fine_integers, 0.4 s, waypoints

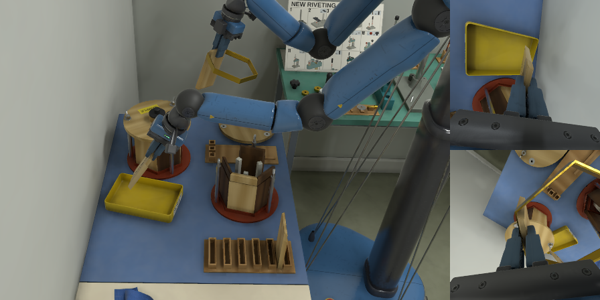R 590 -135 361, 28 4 -96, -77 60 -20, 10. L 727 221 217, 49 -6 -87, 87 -3 49, 7. Base. Camera 448 1275 1149, 5 -76 -64, -99 -11 5
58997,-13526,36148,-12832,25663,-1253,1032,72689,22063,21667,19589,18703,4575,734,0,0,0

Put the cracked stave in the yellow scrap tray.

58975,-13539,36158,-12824,25674,-1164,35,75651,20788,22067,19743,17623,5405,0,-58,41,4
